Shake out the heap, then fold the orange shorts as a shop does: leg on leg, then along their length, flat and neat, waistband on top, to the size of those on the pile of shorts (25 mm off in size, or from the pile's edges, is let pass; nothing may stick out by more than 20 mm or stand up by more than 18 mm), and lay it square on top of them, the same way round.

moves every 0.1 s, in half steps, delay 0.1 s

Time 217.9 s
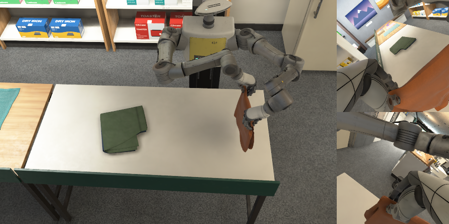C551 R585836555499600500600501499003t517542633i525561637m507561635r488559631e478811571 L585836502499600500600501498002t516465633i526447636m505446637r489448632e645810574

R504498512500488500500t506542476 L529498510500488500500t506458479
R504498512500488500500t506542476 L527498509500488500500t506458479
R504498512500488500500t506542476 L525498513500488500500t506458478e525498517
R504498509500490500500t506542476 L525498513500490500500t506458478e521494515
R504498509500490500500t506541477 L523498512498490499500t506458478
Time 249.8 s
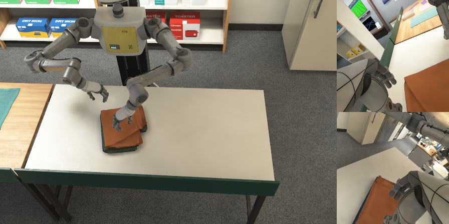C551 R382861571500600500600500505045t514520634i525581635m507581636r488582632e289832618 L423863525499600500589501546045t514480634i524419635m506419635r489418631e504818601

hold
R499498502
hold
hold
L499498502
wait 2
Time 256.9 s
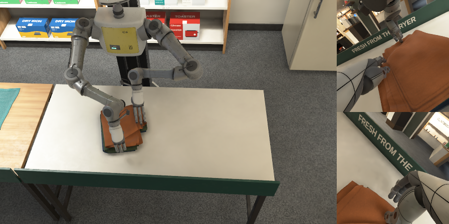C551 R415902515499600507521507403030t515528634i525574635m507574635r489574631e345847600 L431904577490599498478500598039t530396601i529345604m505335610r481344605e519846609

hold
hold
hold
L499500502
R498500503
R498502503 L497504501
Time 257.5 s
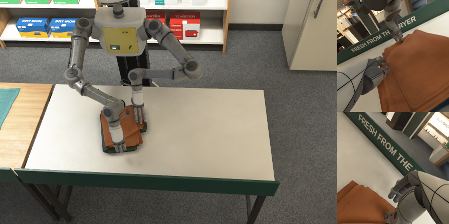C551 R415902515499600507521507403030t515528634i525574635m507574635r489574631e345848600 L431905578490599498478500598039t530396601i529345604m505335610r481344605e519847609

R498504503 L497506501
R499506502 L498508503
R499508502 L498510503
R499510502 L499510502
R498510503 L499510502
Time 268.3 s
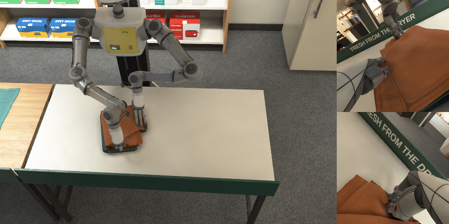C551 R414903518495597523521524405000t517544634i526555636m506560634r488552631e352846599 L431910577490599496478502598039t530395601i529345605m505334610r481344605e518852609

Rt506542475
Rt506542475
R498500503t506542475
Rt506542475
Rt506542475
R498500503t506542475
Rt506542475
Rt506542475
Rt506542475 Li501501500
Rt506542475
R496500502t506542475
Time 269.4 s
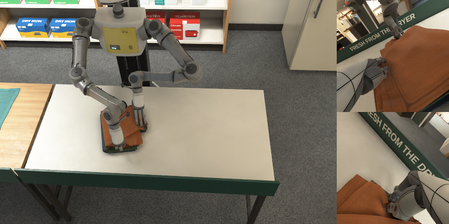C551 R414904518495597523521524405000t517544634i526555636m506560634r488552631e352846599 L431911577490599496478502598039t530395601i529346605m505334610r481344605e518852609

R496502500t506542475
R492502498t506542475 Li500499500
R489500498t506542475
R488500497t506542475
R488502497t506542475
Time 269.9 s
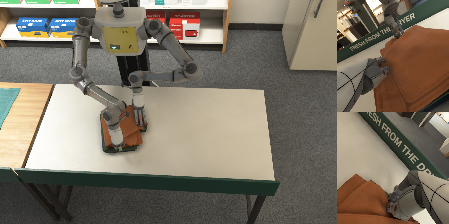C551 R413904518495597523521524405000t517544634i526555636m506560634r488552631e353846599 L431911577490599496478502598040t530395601i529344604m505334610r481344605e518852609

R489500495502502501500t506542475 Lm499504505
R489500495t506542475
R490502497500500500500t506542475
R491500499t506542475 L499504502
Rt506542475 Lm499505504
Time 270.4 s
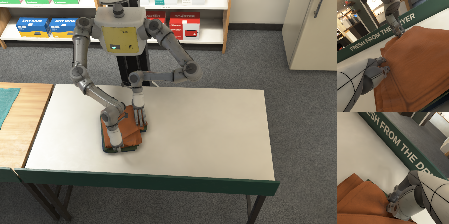C551 R411904517495597524521524405000t517544634i526555636m506560634r488552631e353846599 L431911577490599496478502598040t530395601i529344604m505334610r481344605e518852609

Rt506542475
Rt506542475 L498502503
Rt506542475 L498502503
R495500501t506542475
R493500500t506542475
R491502499t506542475 Li499501500
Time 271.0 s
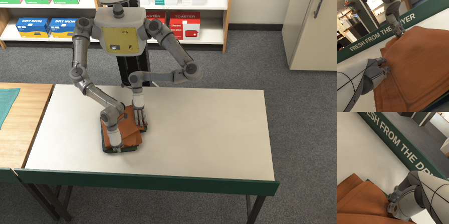C551 R411904516495597524521524405000t517544634i526555636m506560634r488552631e353846599 L431911577490599496478502598040t530395601i529345604m505335609r481344605e518852609

R489500498t506542475 Lm499504505
R488500497t506542475
R486502496t506542475
R488500497t506542475 Lm500504505
R489500495t506542475
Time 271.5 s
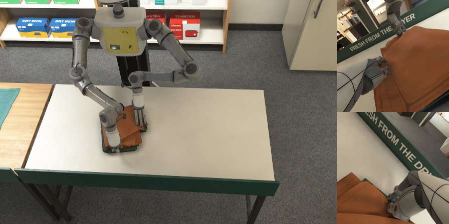C551 R409904515495597524521524405000t517544634i526555636m506560634r488552631e353846599 L431911577490599496478502598039t530395601i529345604m504334610r481344605e518852609

R487502494t506542475 Lm500504505
R488502497t506542475
R488502497t506542475
R488502497t506542475
Rt506542475
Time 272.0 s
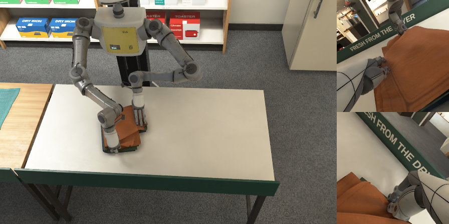C551 R407904514495597524521524405000t517544634i527555636m506561634r488552631e353846599 L431910577490599496478502598039t530395601i529345604m505334610r481344605e518852609

Rt506542475
R494502499t506542475
Rt506542475
Rt506542475
R495502501t506542475
Rt506542475
Rt506542475 L499504502505500499500m499504504
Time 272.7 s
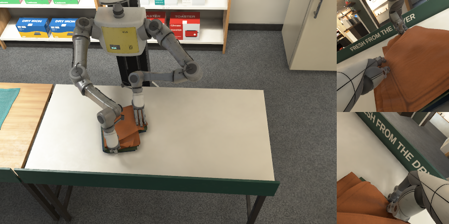C551 R407904514495597524521524405000t517544634i527555636m506561634r488552631e353846599 L431911577490599496478502598039t530395601i529345604m505334610r481344605e518852609

Rt506542475 L499502502507500497500
Rt506542475 L499502502505500496500
Rt506542475 L499502502505500496500
Rt506542475 L501500503506500494500
Rt506542475 L501500503508500495500
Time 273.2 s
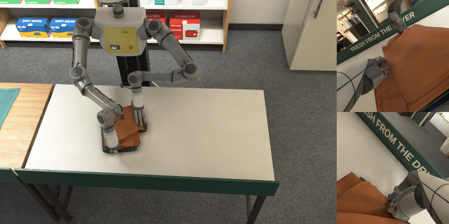C551 R407904514495597524521524405000t517544634i527555636m506561634r488552631e353846599 L431910577494600497478501598039t530395601i529345604m505334610r481344605e517851608

Rt506542475 L502502504506498494500
Rt506542475 L505502503505498496500
Rt506542475 L507502504505500496500
Rt506542475 L509502505
Rt506542475 L511504505m497504504
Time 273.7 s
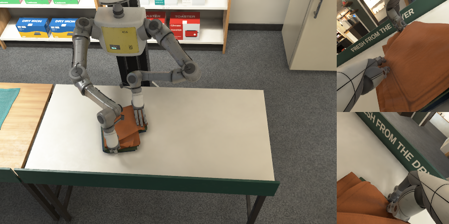C551 R407904514495597524521524405000t517544634i527555636m506561634r488552631e353846599 L432910578498600500479500598039t530395601i529345604m506334610r481344605e516850608

Rt506542475 L513502506
Rt506542475 L515502507m496504504
Rt506542475 L511502505
Rt506542475 L508502502m496504504
Rt506542475
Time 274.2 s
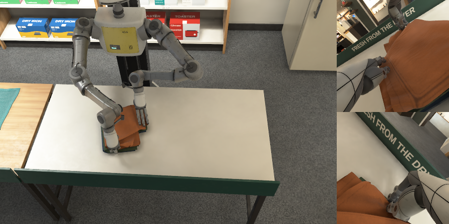C551 R407904514495597524521524405000t517544634i527555636m506561634r488552631e353846599 L435910579498600500479500598039t530395601i529345604m505335610r481344605e519849610

Rt506542475
Rt506542475
R498498503t506542475 Lm497503504
R496496502497500501500t506542475
R496494500496500500500t506542475
R496490500494502499500t506542475
R497488501491502499500t506542475
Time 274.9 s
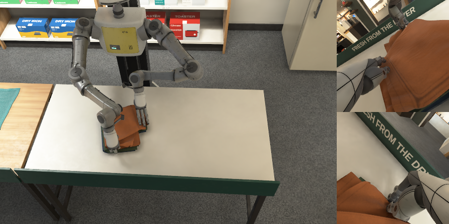C551 R407903513495597522521523405000t517544634i526555636m506560634r488552631e351846599 L435910579498600500479500598039t530395601i528345604m504335611r481344605e519849610

R498490503491500499500t506542475
R502494504492500498500t506542475
R505498503492500498500t506542475
R508498502492500498500t506542475
R511498505492500498500t506542475 Lm498503503
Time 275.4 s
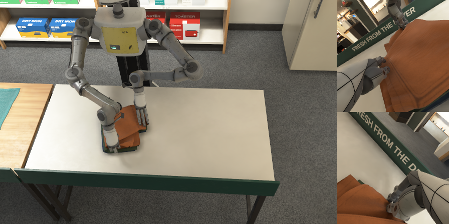C551 R407902513496599515521516403000t517544634i526555636m506560634r488552631e347847599 L435910579498600500479500598039t530395601i528345604m504335611r481344605e519849610

R514498504492500498500t506542475
R517500506492500498500t506542475
R518500504494500499500t506542475
R516498505494500499500t506542475
R511498505496500500500t506542475
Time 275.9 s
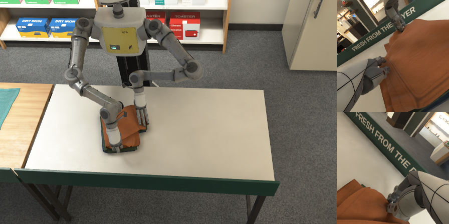C551 R411902513498600509521509403000t517544634i526555636m506560634r488552631e346848600 L435910579498600500479500598039t530395601i528345604m504335610r481344605e519849610

R505500503t506542475 L499502502503498499500
R502500504498500499500t506542475
R499498502t506542475
Rt506542475
Rt506542475 Lm498502503
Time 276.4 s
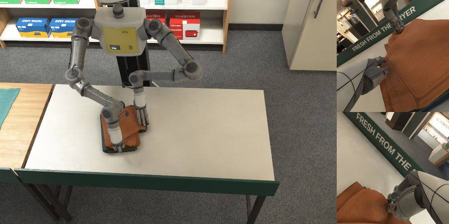C551 R413902513498600507521507402000t517544634i526555636m506560634r488552631e346849600 L435910579499600500479500598039t530395601i528345604m504335610r481344605e519849609

Rt506542475 L501502503
Rt505539478i492475487m499492496r500501501
Rt502522489i496491495m500498498r500508501 Lm499503503
Rt499498499i499507499m500507501r500516501 Lm499502502
Rt498487501i500515500m501510502r500513500 Lm499503502
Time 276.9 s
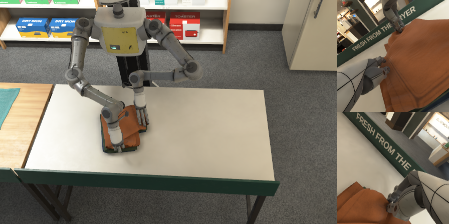C551 R413902513498600507521507402000t518544633i526557636m506561633r488556632e346849600 L436910579499600500479500598040t530395601i528345604m504334610r481344605e519849609

Rt497484501i499515499m500510502r500509499 Lm499503503
Rm500506501r500507499
Rt499495500i499504500m500502500r500505500
Rt500500501i500499500m500499500
Rt500501500m500499500 Lm499504504
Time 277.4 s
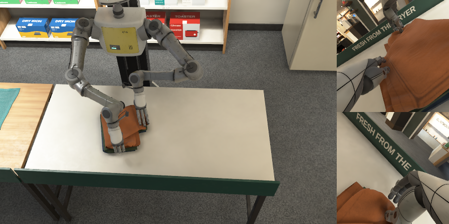C551 R413902513498600507521507402027t515529634i525572635m506572635r488570631e346849600 L436910579499600500479499598040t530395601i528345604m504334609r481344605e519849609

Rt500501500
hold
hold
Lm500504504
hold
Lm500504505
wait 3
R498490503 L501482498
R498480503 L504460493
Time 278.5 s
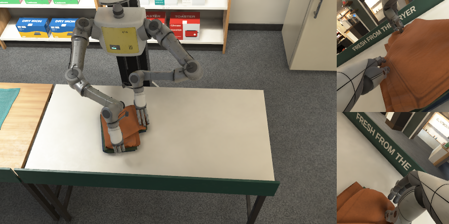C551 R413902513498600507521507402024t515530634i525571635m506571635r488571632e346849600 L436910579499600500478499598039t530395601i528345604m505334610r481344605e519849609

R498474503 L510446487
R498472503 L517444484499502502500m500498498
R498472503 L529446480499506502500m500497496
R500472504 L543448475498512499500e546448533
R501472505 L561450469498518499500m500498498
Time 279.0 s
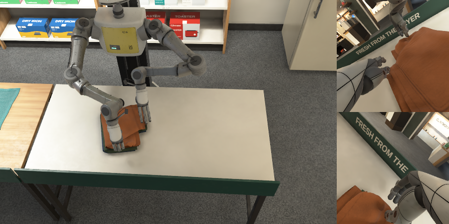C551 R413896514499600507521507402024t515530634i525571635m506571635r488571632e345846599 L441897574498600501481499598039t530395601i528345604m504336611r481344605e524841612

R504472509498498499500e502482497 L574452468497518498500
R512472514 L580456469497518498500
R520474521497500501500 L579460473497520498500
R524478526497500501500 L569468483498524499500
R526478527497500498500 L559472491497528501500
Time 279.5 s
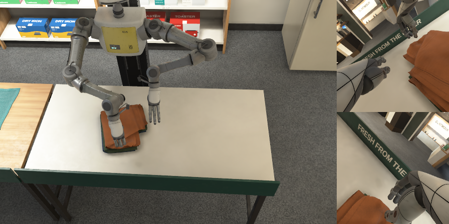C551 R417889517498600505522505402024t515530634i525571635m506571635r488571632e345842599 L462886566500600499502501600040t530395601i528345604m504334610r481344605e543825632

R526482527497500498500 L550476498497530501500
R524486526 L548478499497532501500
R524490526498500499500 L545478499497532501500
R522490525498500499500 L543480498496532502500
R522492525 L539484501496532502500
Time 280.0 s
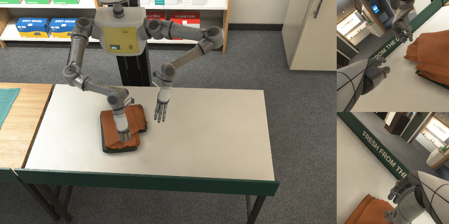C551 R424886523500600502522502402024t515530634i525571635m506571635r488571632e345842599 L474881565499600497528503596040t530395601i528345604m504334610r481344605e549819646

R520492524498500499500 L534486502497530501500
R520494524 L527486502497528501500
R518494525498500499500 L522488502497526501500
R517494522 L520492503497524501500
R515496521497500501500 L514494504497522501500
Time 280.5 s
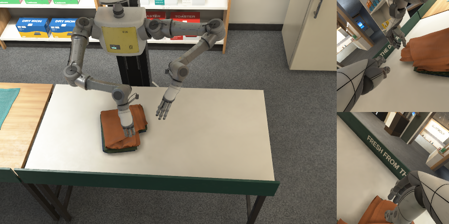C551 R429885529500600501522501402024t515530634i525571635m506571635r488571632e346842599 L482878565496600495552506585040t530396601i528345604m504334610r480344605e553814656

R515496518 L511496505497518501500
R513498517 L506496506500516500500
L501498505500510500500
R500498507
R498498503
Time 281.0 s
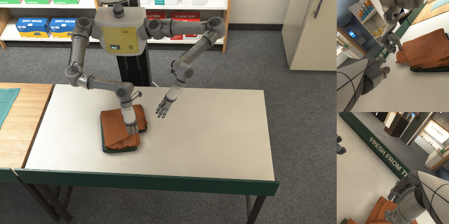C551 R433885532500600500521500402024t515530634i525571635m506571635r488571632e347842599 L484878565495600494563508577040t530396601i528345604m504334610r480344605e553812658

hold
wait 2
Rt500503500i500505501m500501500
Rt503516499i502524501m500513504r500506501
Rt508544490i503554492m500549503r499529503
Rt513563474i503566479m499569492r496561493
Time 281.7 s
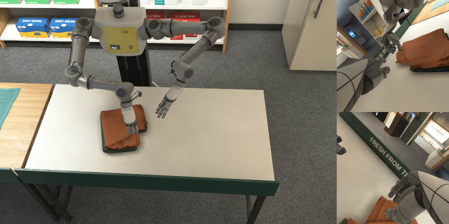C551 R433885532500600500522500402029t518546633i527595636m507588640r488580633e347842599 L484878565495600494563507577040t530396601i528345604m504334610r480344605e553812658

Rt512558468i502555474m498574474r493572477
Rt507533478i501533477m498546476
Rt503511491m499520485r497522484 L499496502
Rt501505494i500505494m500509491r499508492
Ri500503496r499506493
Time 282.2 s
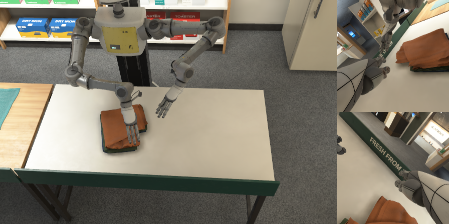C551 R433885532500600500522500402040t529601606i529653607m505660616r482651611e347842599 L484877565495600494563507577040t530396601i528345604m504334610r480344605e553812658

R494500510t501503496e496498500
R489504526503500499500e487500499
R484508537504500500500e475508503
R480514544504500500500e473510502
R479522546506500501500e475516503
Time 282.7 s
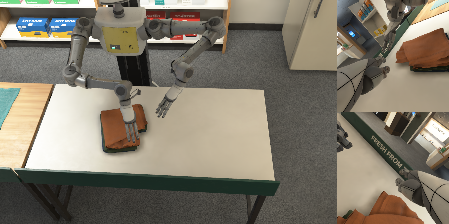C551 R430886537500600502522502402040t530604601i529655604m505665611r481657605e344843599 L484877565495600494563507577040t530396601i528345604m504334610r480344605e553813658

R477528545506500501500e474522505
R481534540506500501500e478524505
R482536534506500501500
R488540528
R489540522
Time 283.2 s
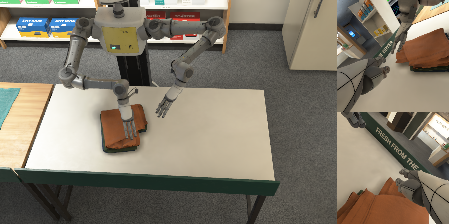C551 R425896548499600506521506403040t530604601i529655604m505665611r481657605e336849600 L484877565495600494563507577040t530396601i528345604m504334610r480344605e553813658

R491542518
R493540512
R495530509
hold
hold
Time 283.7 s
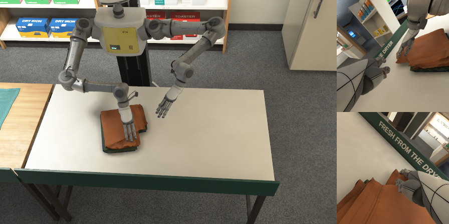C551 R424904550499600507522507403040t530604601i529655604m505665611r481657605e334855602 L484877565495600494563507577040t530396601i528345604m504334610r480344605e553813658

hold
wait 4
R498502503
R498506503
R498510503
R499510502
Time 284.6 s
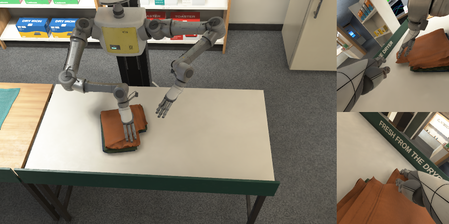C551 R424906550499600507522507403040t530604601i529655604m505665610r481657605e334856602 L484877565495600494563507577040t530396601i528345604m504334610r480344605e553813658

R499510502
R500506504
R501502505
R504500505
R508500502
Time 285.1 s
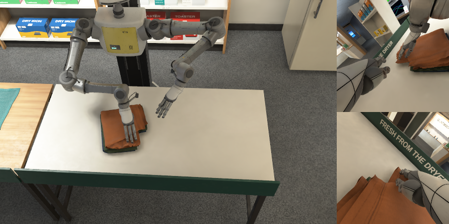C551 R425908551499600507521507403040t530604601i529655604m505666610r481657605e334857602 L484877565495600494563507577040t530396601i528345604m504334610r480344605e553813658

R510498503
R512498503
R512498503
R511498505
R511498505e514492497
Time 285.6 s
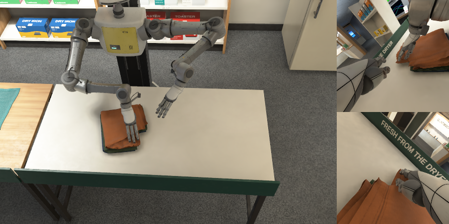C551 R428908551499600507521507403040t530604601i529655604m505666610r481657605e337857602 L484877565495600494563507577040t530396601i528345604m504334610r480344605e553813658

R507498504e511494497
hold
hold
hold
R497484501
R497472501
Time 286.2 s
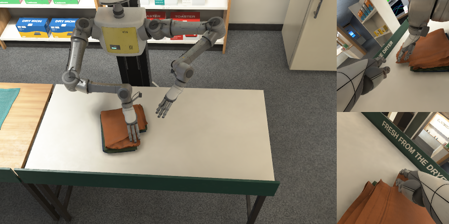C551 R429907551499600507521507403040t530604601i529655604m505666610r481657605e338856601 L484877565495600494563507577040t530396601i528345604m504334610r480344605e553813658

R496468500
R493472500503498499500
R483478494
R470484491500500500500
R454490486
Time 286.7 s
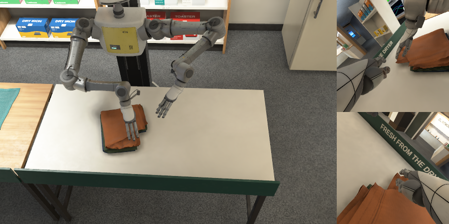C551 R427901550499600508522508403040t530604601i529655604m505666610r481657605e337853601 L484877565495600494563508577040t530396601i528345604m504334610r480344605e553813658

R444492485
R439492484e454490507
R438494486
R438498486
R438504486
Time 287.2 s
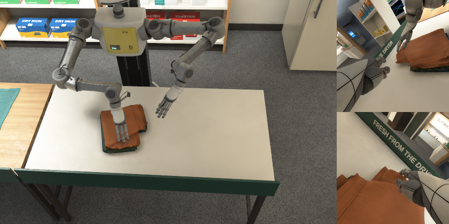C551 R412900546499600507522507403040t530604601i529655604m505666610r481657605e326851602 L484877565495600494563508577040t530396601i528345604m504334610r480344605e553813658

R445508487
R454512491
R473516495
R488520500
R503524502
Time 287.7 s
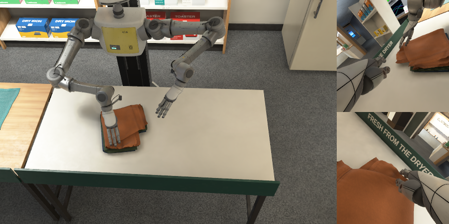C551 R402904543499600507522508403040t530604601i529655604m505666610r481657605e317854606 L484877565495600494563508577040t530396601i528345604m504334610r480344605e553813658

R511524502
R508516502
R502506504
hold
hold
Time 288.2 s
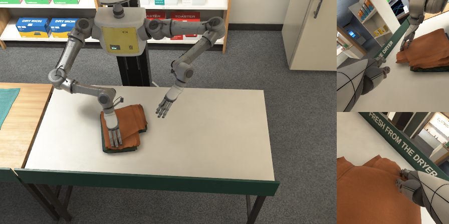C551 R403907543499600507522507403040t530604601i529655604m505666610r481657605e318856606 L484877565495600494563507577040t530396601i528345604m504334610r480344605e553813658

R505500503
R513500506
R519500507
R522498506r501500501e520496494
R525498506e523496493
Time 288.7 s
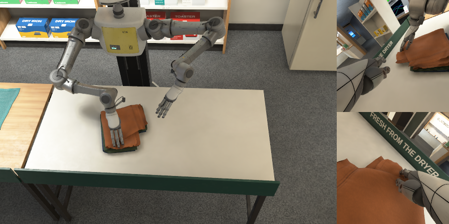C551 R407908544499600507522507403040t530604601i529655604m504666610r481657604e321856605 L484877565495600494563507577040t530396601i528345604m504334610r480344605e553813658

R526500507e526500492
R530500509e527504493
R530498509r500501499e527502493
R530498509m502499501e529504494
R530500509m501500500r500501498e529502494
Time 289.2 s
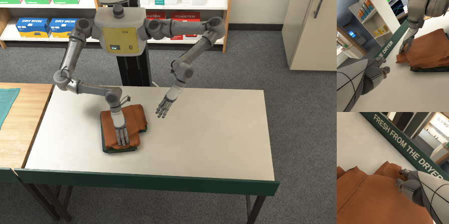C551 R414908545499600507522507403040t530604601i529655604m505666610r481657605e326856603 L484877565495600494563507577040t530396601i528345604m504334610r480344605e553813658

R531498507
R531498510
R530498509m500500501r500501498
R528498508
R525498506
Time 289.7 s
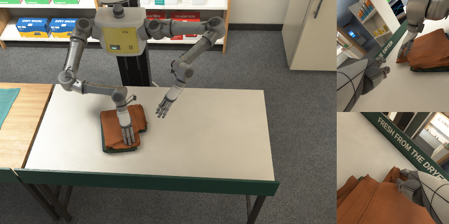C551 R422908547498600507522507403041t530604601i529655604m505667609r482655608e333857602 L484877565495600494563507577040t530396601i528345604m504334610r480344605e553813658

R524498507m500499501r499503497
R519498507
R515498507m500499500r499503496
R509498505r500502497
Rr500500499
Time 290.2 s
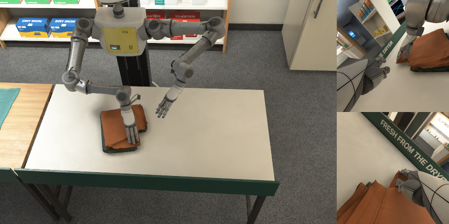C551 R428908548498600507522507403040t530604601i529655604m504666610r481657604e339857602 L484877565495600494563507577040t530396601i528345604m504334610r480344605e553813658

Rr500499501
hold
hold
R497482501
R496466502m501499501
R492458502m501500500
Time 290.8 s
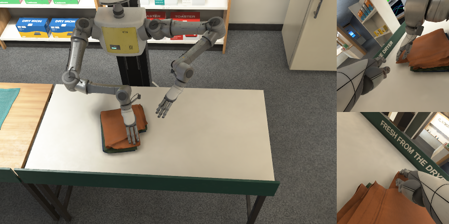C551 R428906548499600507522507403040t530604601i529655604m504665610r481656605e338856602 L484877565495600494563507577040t530396601i528345604m504334610r480344605e553813658

R487462502498500499500
R471468501m500501500e478478498
R453472500
R434476497
R422482497
